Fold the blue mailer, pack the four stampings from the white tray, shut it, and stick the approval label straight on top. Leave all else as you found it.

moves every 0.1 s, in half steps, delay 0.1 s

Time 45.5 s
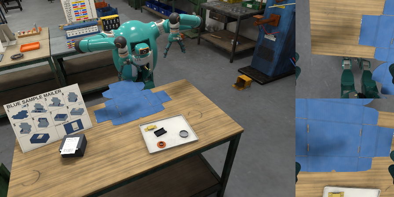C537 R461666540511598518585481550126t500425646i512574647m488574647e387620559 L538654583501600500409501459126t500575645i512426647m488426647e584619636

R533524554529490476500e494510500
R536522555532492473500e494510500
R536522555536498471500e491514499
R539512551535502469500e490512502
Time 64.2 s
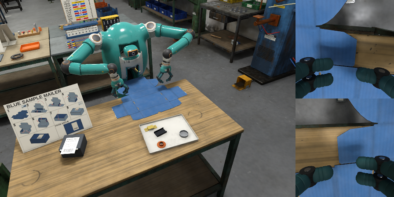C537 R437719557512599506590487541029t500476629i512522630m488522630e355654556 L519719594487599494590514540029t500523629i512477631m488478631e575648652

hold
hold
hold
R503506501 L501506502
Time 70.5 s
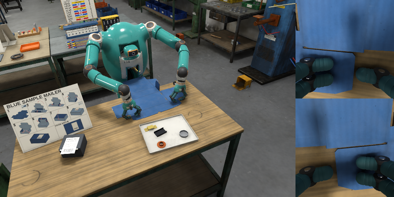C537 R460732510512599505591487540029t500476629i512523630m488522630e393662550 L540733546488599494591513540028t500523629i512477631m488478631e555659622

R505502502 L493502498
R510500505 L488498496
R516500507t500500501 L484498491t500501502
R516500507 L484498491
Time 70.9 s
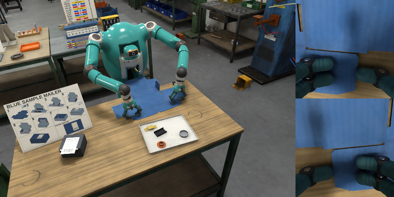C537 R461733510512599505591487540029t500476629i512523630m488522630e394662550 L539733546488599494591513540029t500524629i512477631m488478631e555659622

R513498506 L484496493t500500501
R510494505t500504499 L488494496
R510486505501500497500t500505499 L490486495t500495499
R510476505t500506498 L490476495t500494498
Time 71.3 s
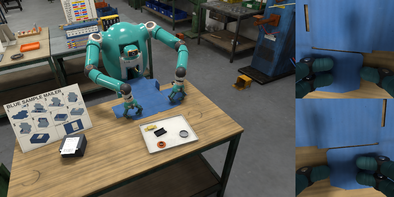C537 R462732511512599505591487540033t500472631i512523630m488522630e395662550 L538732545488599495591513540034t500529632i512477631m488478631e554658621

R516464507t500507497 L484462493499500503500t500492497
R521458511501500497500t500509497 L479458491500500504500t500491496
R534454515t500510496 L467456487498502505500t500490495
R544456520502498495500 L456458480t500489495
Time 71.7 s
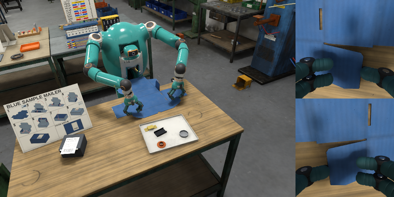C537 R464723512512599505591487539033t500472631i512523630m488522630e394659549 L536724544487599494590514541034t500529631i512477631m488478631e554655621

R557466525t500511496 L444466477t500488496
R563482530t500509498 L436480473500500504500t500491498e474488471
R562500528503500497500 L438498472500500504500e470496471
R559512526504500494500t500500502 L441510474498500507500t500500503
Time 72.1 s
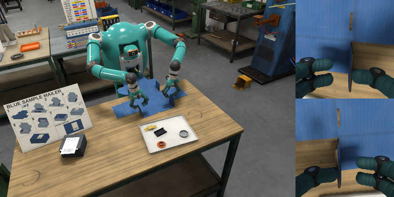C537 R475716517514599506590484540021t500484624i512523630m488522630e400656549 L525716539485599493590516540022t500516625i512477631m488478631e551651617

R552522523508500482500t500496504 L448522477492500518500t500503504
R543532518512500470500t500494505e492534507 L459532482485500529500t500505505
R530534512514500465500t500494504e479538508 L469534486483500534500t500506503
R520534507514500469500t500495503e480542510 L479536491486500531500t500506503
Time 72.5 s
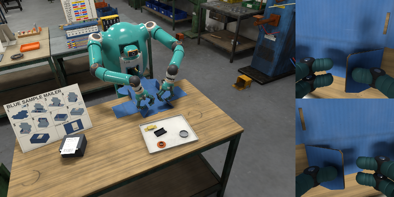C537 R486721522530595513586467538024t500481628i512523630m488522630e405660551 L514722535470595487586533538024t500518628i512477631m488478631e547657614

R512534504508500477500t500495502e487538511 L487534494490500523500t500505502
R508530503505500485500 L492530497493500516500t500504502
R504514500t500497501 L497514497t500503501
R500510500501502497500
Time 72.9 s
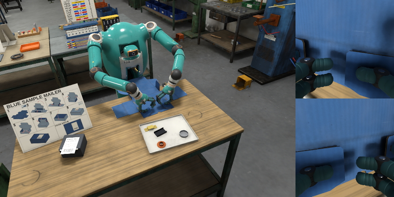C537 R489727523544588519580452536029t500476630i512523630m488522630e402668553 L511727533456588480580548536029t500524630i512477631m488478631e548665618

L500506500t500502500
hold
Rt500498500
R494502502500500504500t500494500i500504500m500504500 L506500504501500497500t500506500i500496500m500496500
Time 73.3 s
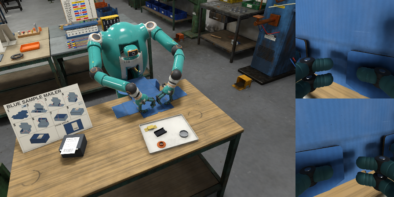C537 R489727523544588519580452535029t500476630i512523630m488522630e402668553 L511727533456588480580548536029t500524630i512477631m488478631e547665618

R470482501493500520500t500485502i500512504m500513504 L532472518509500479500t500513501i500491500m500491500
R448458503485500534500t500478510i500520515m500521515 L562438528517502461500t500514501m500491500
R446452532484500536500t500468514i500524515m500524515 L576418524514500458500t500508500
R458472563486500537500t500473512i500523511m500523511 L582426518508498460500t500500499
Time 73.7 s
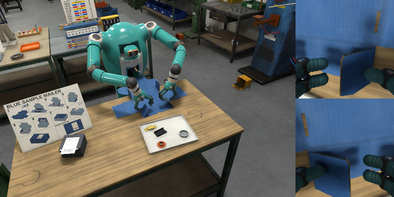C537 R481721523528595511587469538060t500460636i512537640m488537639e399663551 L520719537474596488588529538049t500536631i512470631m488470631e550658617

R496486574485500540500t500476506i500525504m500525504 L585438499498498451500t500496499e512434498
R537494574485500538500t500487502i500519501m500519501 L582456475489498444500e499442492
R558516561490500530500m500513500 L572500449485498450500
R557536542494500517500 L553542432488500464500
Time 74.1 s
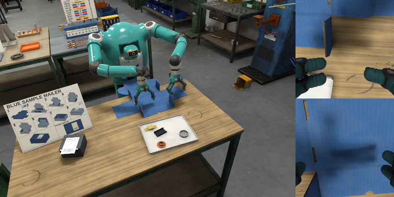C537 R484720540499600499592501540117t500432645i512566647m488566647e411657551 L541709533515597482592494540048t500533630i512468631m488468631e551644615

R539546524497500508500 L531566447493502477500
R521544509 L512570474497500486500
R508540505 L500560500
R503530503 L495542510
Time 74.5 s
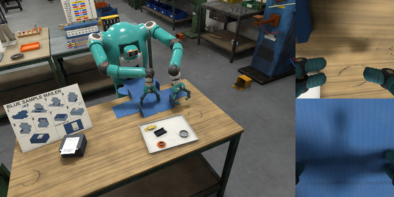C537 R490728543496600498592505540119t500431645i512567646m488567646e418660555 L546721526526595480590484540048t500533630i512468631m488468631e543650610

R498530501 L497524508
R498528501
Ri500501501
L502500499
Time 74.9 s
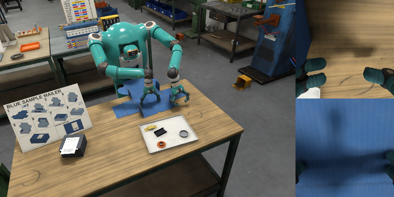C537 R490729543500600500592500540119t500431645i512567646m488568646e417661555 L545725527526594479590484540048t500533630i512468631m488468631e543653611

hold
Rm500499501
Rt500501501
Ri500502501 L503498497
Rt500502501 L505498496
L506498493
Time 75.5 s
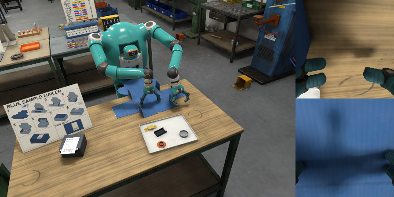C537 R490729543500600500592500540119t500431645i512567646m488567647e417662554 L545725528526594480590484540048t500533630i512468631m488468631e543653611

L504498494
hold
hold
Ri500503500 L500498506
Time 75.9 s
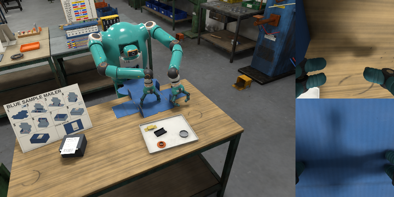C537 R490729543500600500592500540119t500431646i512567647m488568647e417662554 L545725527526594479590484540048t500533630i512468631m488468631e543653611

Rm500499500 L497496514
L495490515505500496500
L495480515510500492500
L489470517514500491500
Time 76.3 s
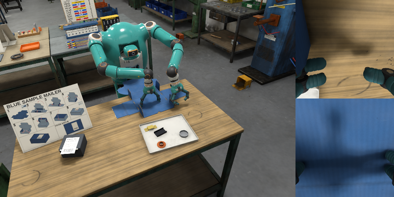C537 R490729543500600500592500540119t500431646i512567647m488568647e417662554 L544723530528594482590481540048t500533630i512469631m488468631e545652612

Rt500502500m500499500 L488464524517498489500
L484464532519496493500e490468491
L483468539520496497500e496470495
L483474545523494504500
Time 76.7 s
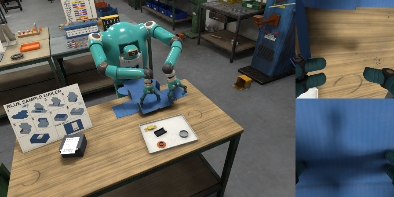C537 R490729543500600500592500540119t500432645i512567647m488568646e417661555 L541715536534594493587471539048t500533630i512469631m488468631e543646610

Ri500503500 L481486550528492511500
Rt500502501 L480496553528492513500i500499500
L478504554528494511500
L481512550521496509500i500498500
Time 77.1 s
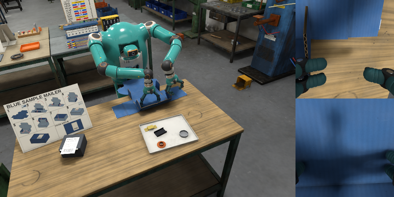C537 R490729543500600500591500540119t500432645i512567647m488568646e417661555 L537711547528595513587469539047t500533630i512470630m488468631e543644610

L482516543513496506500
L488518535
L494516524504500500500i500497501
Rt500501501 L499514513i500498501
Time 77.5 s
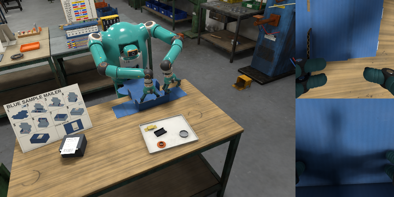C537 R490729543500600500591500540119t500432646i512567647m488568646e417661555 L533712556524595520587470539047t500533630i512468630m488470629e546645612

L503512503i500500501
L513502482m500497502
Rt500501500m500499501 L520490462501502497500i500501500m500497503
L523486448492504495500m500497502
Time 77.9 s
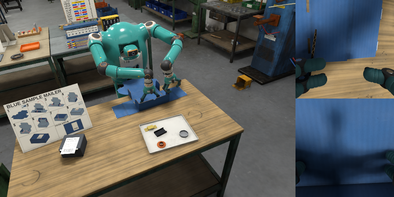C537 R490728543500600500591501540118t500432646i512567647m488567646e417661555 L534712554523595521587470538047t500533630i512468630m488469630e546645612

L525484443481506490500m500499500
L526476445484506491500m500501499
L524468450489504494500
L516478468492504497500
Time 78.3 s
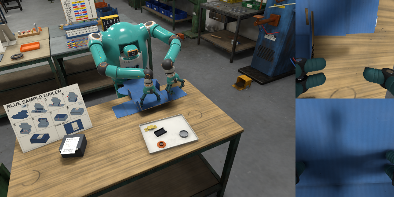C537 R490728543500600499592500540118t500432646i512567647m488567647e417661555 L539706543529595511587469538048t500533630i512468630m488468631e542643608

L506496487
L503502497500500500500
L504504499
Rt500500499
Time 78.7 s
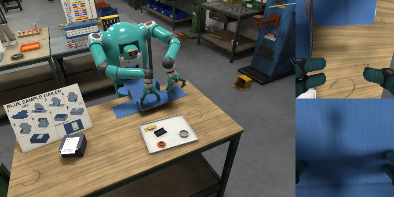C537 R490728543500600499591500540118t500432646i512567647m488567647e417661555 L540704540530595509587469538047t500533630i512468630m488468631e540641607

Rt500500499
hold
Rt500500501m500498500 L502504499
Rt500500501 L502508499
L502508499
Ri500504500m500499500
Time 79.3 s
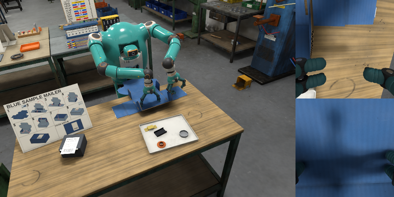C537 R490729543500600500591500540119t500431645i512567647m488567647e417661555 L540705540530595508587469538047t500533630i512468630m488468631e540641607

hold
hold
L525498538492500529500t500493500i500505500m500505500
Ri500504499m500501500 L548496576485500557500t500491500
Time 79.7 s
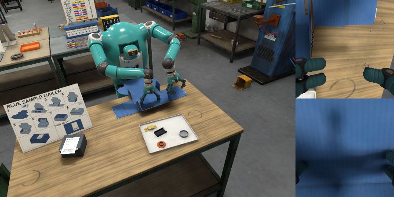C537 R490728543500600500591500540118t500432646i512568647m488567647e417661555 L541705543522597506589477538046t500532630i512469631m488469631e547642612

Rt500499500i500503499 L555520594488498552500t500493500i500505500m500505500
L543556595495500536500t500496500i500505500m500505500
Ri500501500 L532578590499500526500t500498500i500505500m500505500
L528582585501500519500t500499498i500503499m500503499
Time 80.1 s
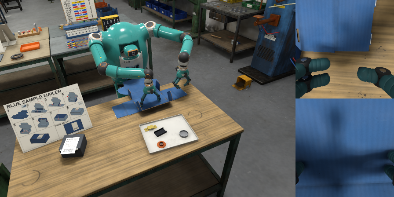C537 R490729543500600499592501540121t500431646i512570646m488567646e417661555 L550715564493600500592507540032t500525630i512475630m488475631e568649637

Rt500501500i500499500 L522582569501500515500t500501500i500502500m500502500
Ri500498500 L515576546502500510500t500499498i500503499m500503499
L507562523t500492496i500508497m500508497
Ri500497500m500501501 L502546506501500502500t500499500i500501500m500501500
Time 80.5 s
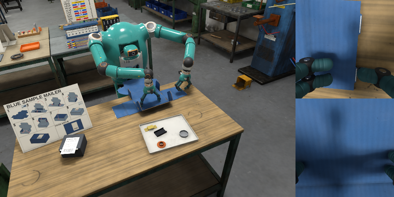C537 R490729543500600499592501540121t500431645i512570646m488567646e417661555 L553729575485599501591513540029t500524629i512478630m488478630e572655646

Ri500497501 L499526498i500498501m500499501
Ri500496501 L501510497t500504503i500496502
Rt500502500
Ri500496501m500501501
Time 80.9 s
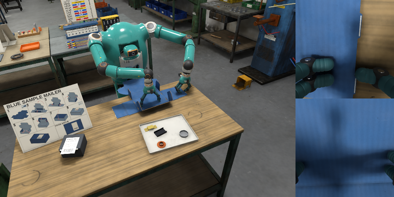C537 R490729543500600498592501540120t500431645i512569646m488567646e417661555 L552733575485599501591514540027t500522629i512478630m488478630e571658647

Lt500502501
L502508499
Rt500501501i500496502 L502512499t500503501
Ri500496502 Lt500503502
Lt500503503
L504512499t500503503
Ri500496502 Lt500504504m500499501
Ri500495501 L502510499
L499506496
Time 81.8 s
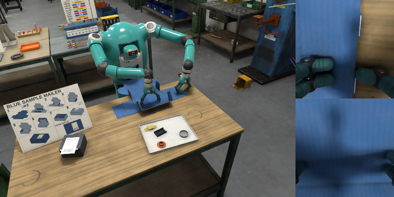C537 R490729543500600499592500540119t500431646i512568647m488567647e417661555 L552733575485599501591513540027t500522628i512478630m488478630e571658647

L493502494t500505504
L488502492
L486504492500500504500
L492500495492500518500t500501502
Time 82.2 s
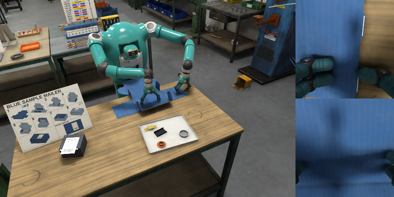C537 R490729543500600499592500540119t500431646i512568646m488567647e417661555 L551732575485599501591513540031t500526630i512478630m488477631e571658646

Rt500502501 L495494498486502535500t500499501
L500490500480502548500t500497500
L502486499475500559500t500495499
Rm500502500 L502482499474500559500t500493498
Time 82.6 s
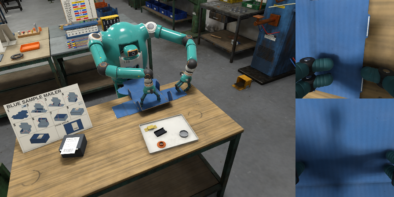C537 R490728543500600499592500540119t500431646i512567646m488567647e417661555 L551730574464593492586536537035t500530632i512478630m488477631e573661652

Rt500502500 L499484496475500557500t500492498
L489488494479500547500t500491497
Ri500496502 L479490489485502534500t500491498
Rt500502500m500503499 L466488483493502516500t500491498
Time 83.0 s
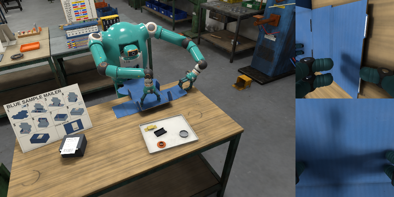C537 R490728543500600499592500540118t500432646i512567646m488566647e416661554 L552725575433571478565570529033t500527630i512478630m488477631e572668658

L455484479501502502500
Ri500498501m500502499 L458474480508500482500t500499501
Rm500499500 L465460481515500466500t500503501e514444482
Rt500499500e516500507 L458454480520500458500t500504501e508432460
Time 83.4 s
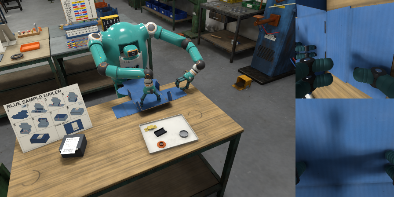C537 R490728543500600499592500540117t500433646i512567647m488569646e417661555 L543719571436574479568567530025t500520629i512478630m488477631e573663656

Ri500498501 L450454476521500453500
L445454474520500456500
L442462473517500461500t500501500
Rt500499500 L447470473515500471500
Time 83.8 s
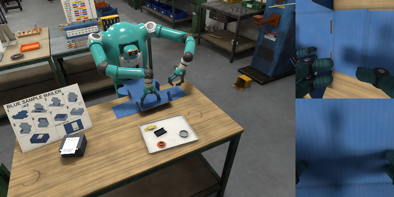C537 R490729543500600499592500540118t500432645i512566646m488568646e417660555 L534711567461591490584540536029t500523629i512478630m488477631e572653646

Ri500499502 L453476477509500479500
L461486481
L471492485501500502500
Ri500499501 L504498499
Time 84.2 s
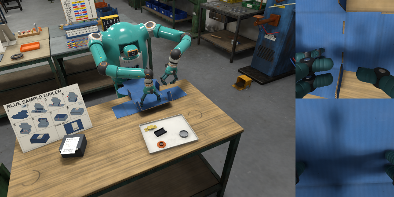C537 R490728543500600499592500540118t500432645i512567647m488568646e417660554 L523705562477597497589523538029t500524629i512478630m488477631e566648633

L537500514
Ri500500501 L561498524501500497500
L566494526504500494500
L543496518e514484520
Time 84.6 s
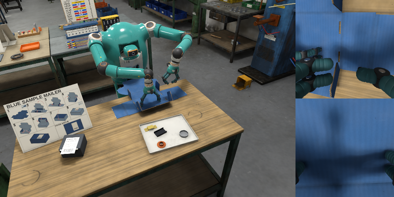C537 R490728543500600499592500540119t500431645i512566647m488568646e417661554 L529704565476597497589523539029t500524629i512478630m488477631e568648637

hold
Ri500501501 L504502499
hold
hold
